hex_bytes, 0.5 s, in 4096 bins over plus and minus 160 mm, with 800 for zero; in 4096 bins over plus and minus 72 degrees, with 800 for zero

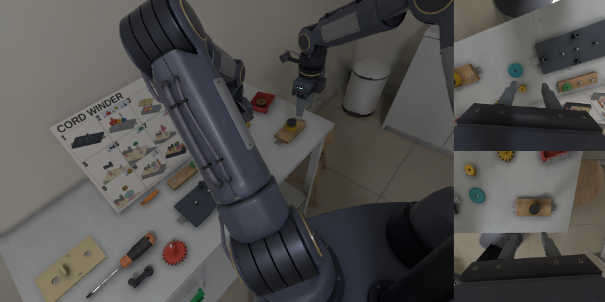R 200 551 673, 0 100 0, 62 0 78, 50. L -26 580 586, 0 100 0, -92 0 -40, 52. Base. Camera 696, -6 74 67, 100 8 0

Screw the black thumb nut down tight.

done
